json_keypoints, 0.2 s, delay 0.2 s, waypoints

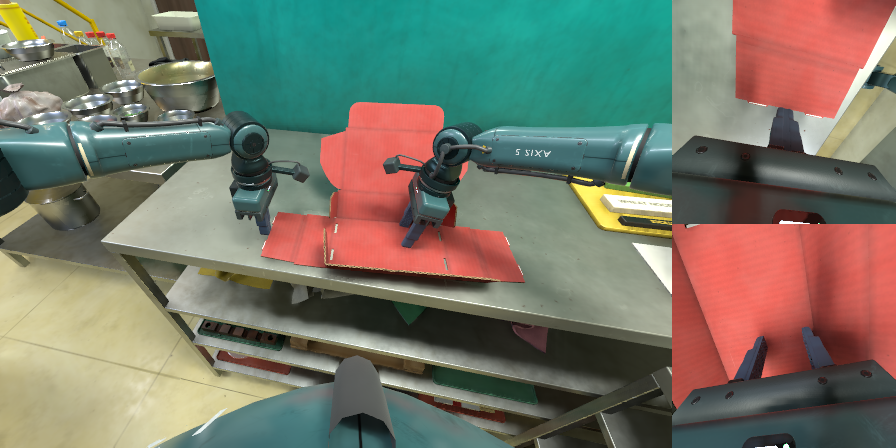R 536 -117 17, 1 22 -98, 100 -3 0, 50. L 522 181 22, 1 2 -100, -100 5 -1, 0. Base. Head 4 44. Camera 110 6 436, 72 4 -69, 6 -100 0
{"right": {"points": [534.6, -143.5, 133.8, 500.8, -116.0, 16.7, 570.5, -118.1, 16.9]}, "left": {"points": [521.0, 179.1, 142.2, 511.9, 181.8, 22.2, 531.9, 180.8, 22.3]}, "base": [0.0, 0.0, 0.000], "head": [0.063, 0.763]}

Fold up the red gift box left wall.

{"right": {"points": [531.6, -143.8, 123.0, 498.6, -115.4, 5.8, 568.6, -118.4, 6.3]}, "left": {"points": [521.4, 180.8, 171.0, 510.8, 163.8, 52.2, 531.2, 162.6, 52.3]}, "base": [-0.2, -0.4, 0.000]}
